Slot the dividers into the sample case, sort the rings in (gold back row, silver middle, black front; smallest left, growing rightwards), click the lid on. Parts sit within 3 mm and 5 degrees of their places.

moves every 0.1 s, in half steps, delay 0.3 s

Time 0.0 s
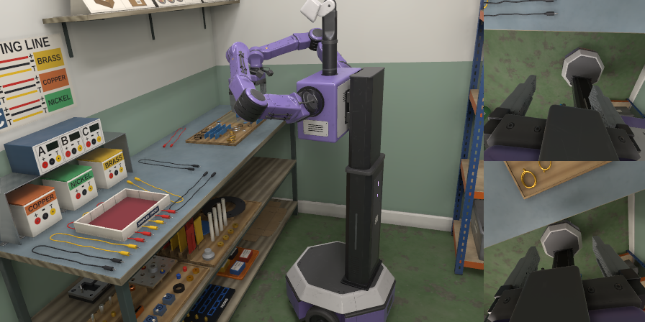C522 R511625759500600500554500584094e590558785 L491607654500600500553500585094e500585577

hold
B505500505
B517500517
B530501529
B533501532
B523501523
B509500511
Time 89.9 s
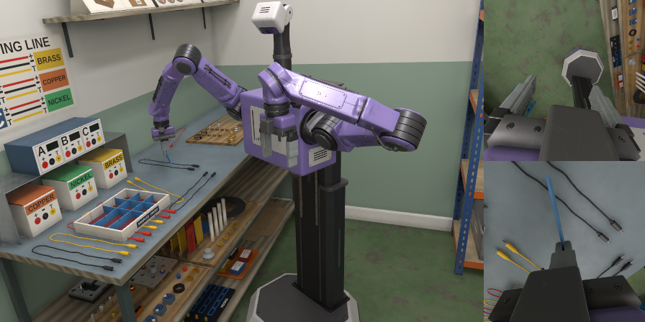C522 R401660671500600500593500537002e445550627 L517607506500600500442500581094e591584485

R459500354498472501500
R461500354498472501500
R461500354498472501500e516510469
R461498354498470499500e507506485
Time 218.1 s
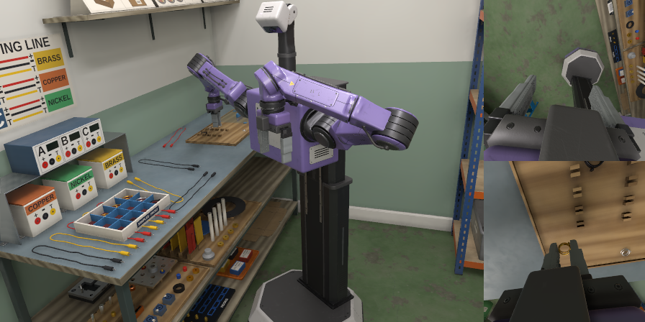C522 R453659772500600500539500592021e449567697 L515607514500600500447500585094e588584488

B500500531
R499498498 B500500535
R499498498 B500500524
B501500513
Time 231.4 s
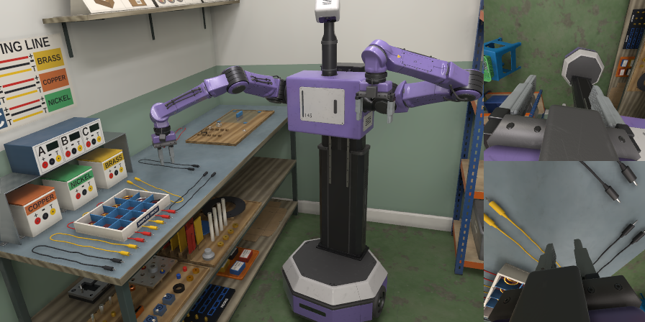C522 R407660650500600500594500535034e487577655 L603607580500600500418500557094e681584585

R527500632500518500500e501472517
R529500638500520500500e496474522
R528500642500520500500e487476528
R530500643501520498500
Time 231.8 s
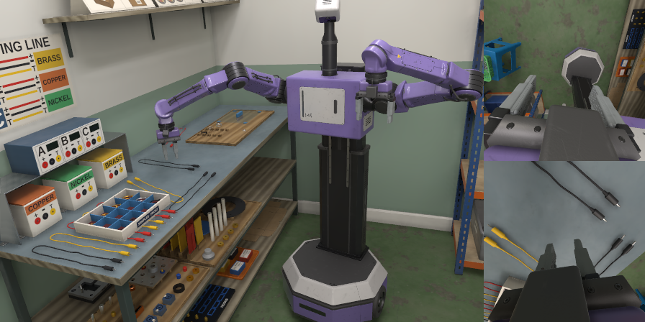C522 R410659665500600500596500528034e487573656 L604607580500600500418500557094e681584584

R530500643501520498500
R530500643502520499500
R530500643502520501500e472490544
R530500643502520501500e469494547
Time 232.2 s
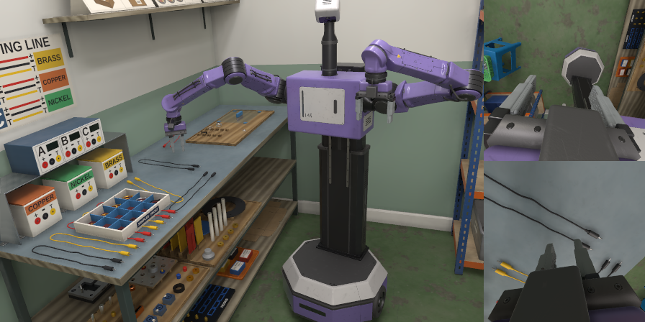C522 R414659685499600499598501518034e486569660 L604607580500600500418500557094e681584584

R530500643500520500500e465498552
R530500643500520500500
R530500643501522498500
R530500643502522499500
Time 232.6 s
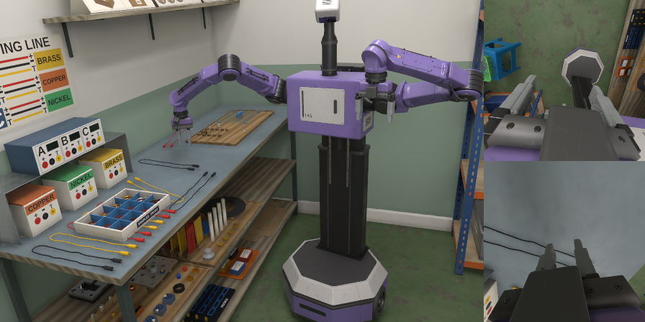C522 R418659709500600500600500507034e481567668 L604607580500600500418500557094e681585585

R528500642502520501500e461508574
R530500643502520501500e463512579
R530500643500520500500e464516583
R530500643500520500500
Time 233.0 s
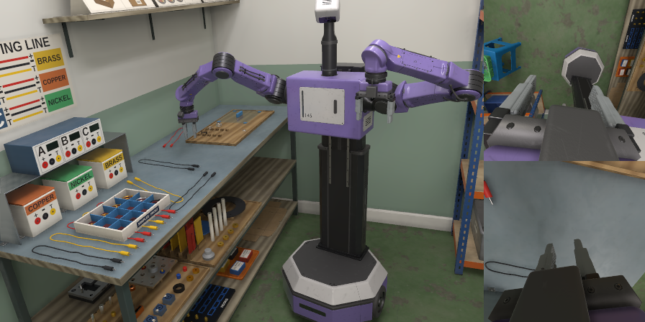C522 R423659735500600500600500494034e475566679 L603607580500600500418500557094e681585585

R528500642502520501500
R530500643502520501500
R530500643502520501500
R530500643502520501500e485534604
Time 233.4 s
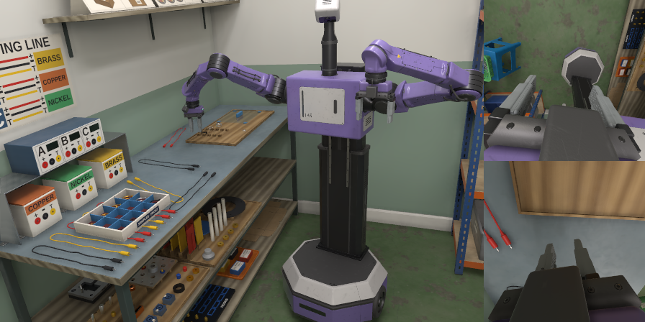C522 R428659758500600499598500483034e469568693 L603607580500600500418500557094e681584585

R530502643500520500500e491542606
R528502642502520501500
R528502642502520501500
R528502642502520501500
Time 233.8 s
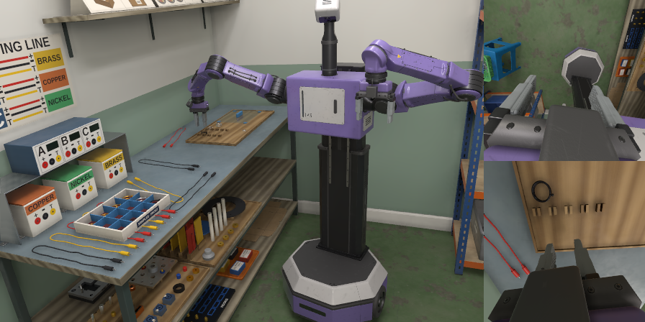C522 R432659781500600500596500472034e466572709 L604607580500600500418500557094e681584585

R528506636502520501500
R526512627502518501500
R523520611502516501500
R518526593502514501500
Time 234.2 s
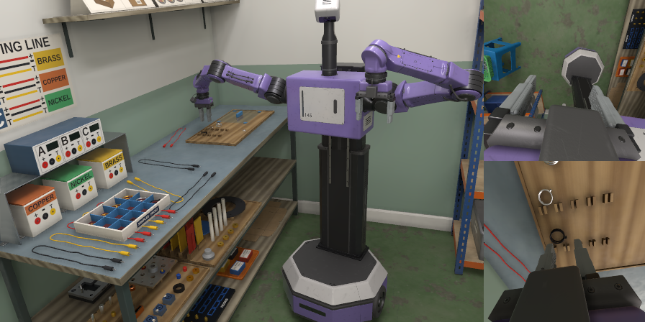C522 R437659805500600500592500461034e466579728 L603607580500600500418500557094e681584584

R511536568500510500500
R507540544
R504532522
hold
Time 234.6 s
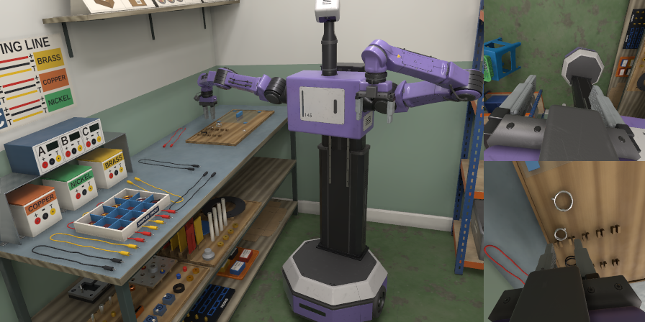C522 R441662823501600500588499452034e471592745 L603607580500600500418500557094e681584584

hold
R498500501
hold
hold
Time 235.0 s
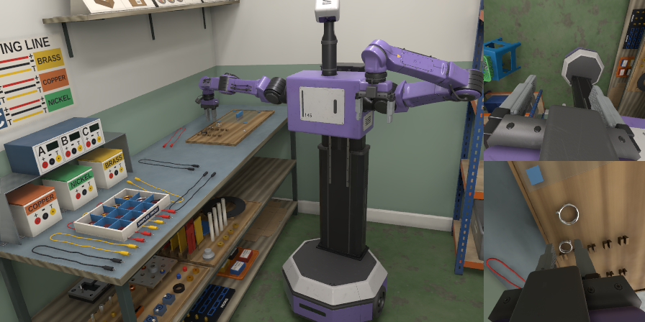C522 R441667827501600499587499451034e474600751 L603607580500600500418500557094e681584585

hold
R496514493502502501500
R491528483
R489540480
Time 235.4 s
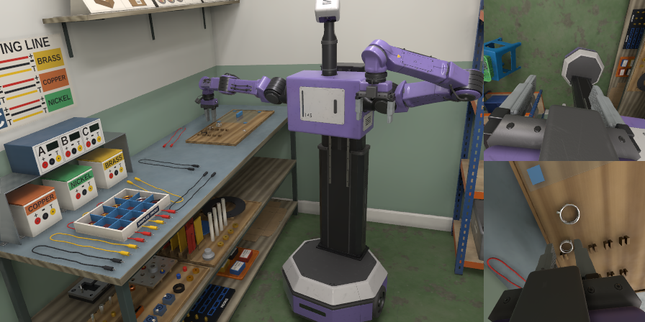C522 R441667827500600500587499451034e475601751 L604607580500600500418500557094e681584585

R490542484500500500500
R494538492
R499532496
hold
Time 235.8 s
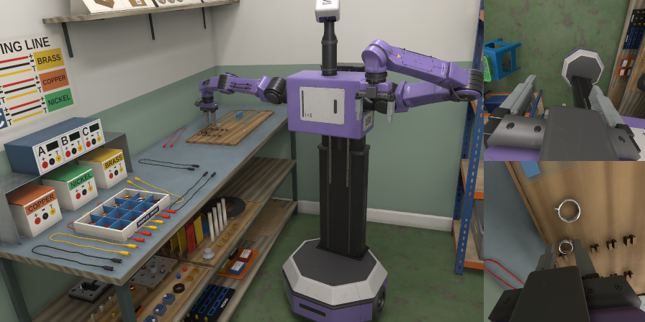C522 R440672825500600500587500450034e474599750 L604607580500600500418500557094e681584585

hold
R500502500
hold
hold
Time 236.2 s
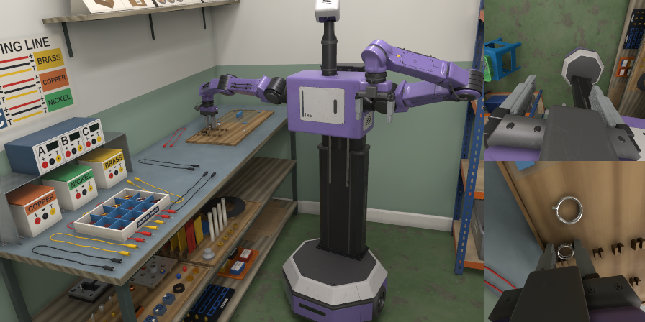C522 R440677824500600500587500450034e474601750 L603607580500600500418500557094e681584585

hold
R500500500500500500466
hold
hold
hold
